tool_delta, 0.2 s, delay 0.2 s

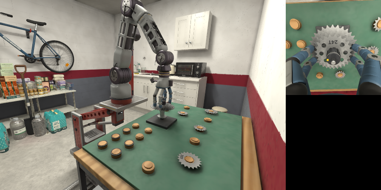R 119 223 718, 0 100 0, 61 0 79, 93, tips 18 -55 147, 18 54 147, -18 54 147, -18 -54 147. Camera 359, 0 24 97, 100 -1 0

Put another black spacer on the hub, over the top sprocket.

R500500495500500500507t500497499i500504500m500504499r500496500
